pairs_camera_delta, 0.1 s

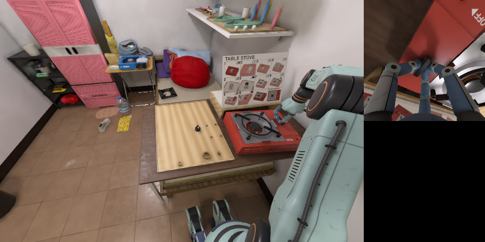R 562 -4 692, 3 66 75, -99 13 -8, 5, tips 0 -15 144, 2 7 144, -7 7 143. Base. Camera 610, 0 -67 -74

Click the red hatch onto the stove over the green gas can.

position x=-1 y=+14 z=+15 rotation rx=-0.8 ry=-0.6 rz=+0.7 grip=+23 thumb thumb_x=+0 thumb_y=+29 thumb_z=-18 index index_x=-28 index_y=-22 index_z=-31 middle middle_x=+28 middle_y=-18 middle_z=-25 | base forward=+0 left=+0 turn_left=+0.0
